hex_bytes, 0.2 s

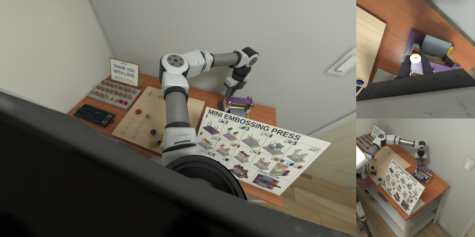R 303 512 516, 0 100 0, 91 0 41, 26. Base. Head 22 56. Camera 641, 0 83 56, 100 0 0

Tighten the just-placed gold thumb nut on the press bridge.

7FD7FB801817808C9DFFF800800800800800
